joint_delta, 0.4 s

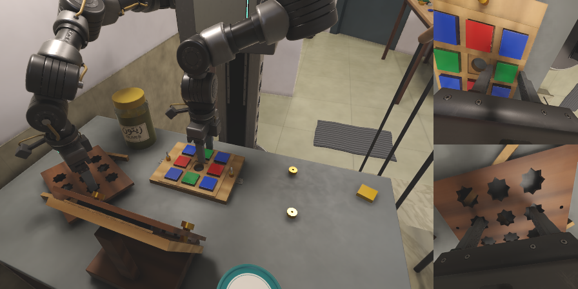R joints 94 8 -128 42 -66 29 -22, 685 -242 31, 0 -1 -100, -48 -87 0, 88. L joints 97 3 -113 91 -67 7 84, 508 43 30, 0 0 -100, -100 7 0, 49. Torso joints 653. Base. Camera 1011 251 517, -72 -25 -65, -29 96 -4

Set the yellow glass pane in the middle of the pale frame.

R500498499497499502500500 L526559510552487506486500 B500500500
